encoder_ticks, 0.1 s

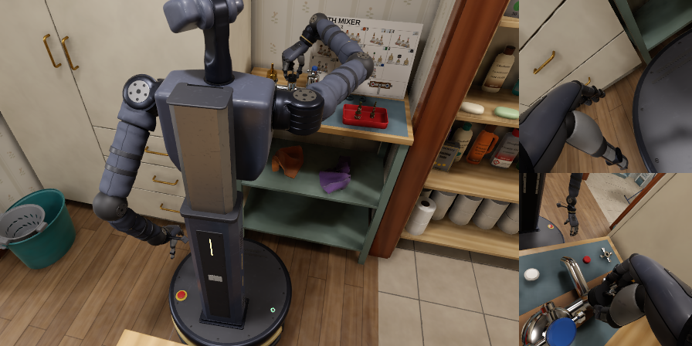R joints 90 33 -83 65 124 -94 -85, 564 -162 968, 0 -1 -100, -50 86 0, 18, tips 14 23 124, 16 68 125, 6 44 70, -10 41 62, -21 40 56. L joints -46 13 -13 74 52 15 -36, 68 242 408, 0 0 -100, -100 0 0, 96, tips 15 12 123, 21 -106 124, 4 -106 125, -13 -107 122, -28 -104 102. Torso joints 627. Base. Camera -770 -228 1673, 72 10 -68, 16 -99 1
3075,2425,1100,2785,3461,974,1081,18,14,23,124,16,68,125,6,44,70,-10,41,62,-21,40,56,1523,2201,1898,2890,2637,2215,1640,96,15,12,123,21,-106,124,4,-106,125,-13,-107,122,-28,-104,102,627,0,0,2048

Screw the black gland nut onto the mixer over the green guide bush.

3088,2530,1080,2945,3428,1178,1367,3,16,42,120,18,49,120,6,44,67,-10,41,60,-21,40,54,1516,2199,1904,2900,2637,2209,1635,96,15,12,123,21,-106,124,4,-106,125,-13,-107,122,-28,-104,102,624,0,0,2048
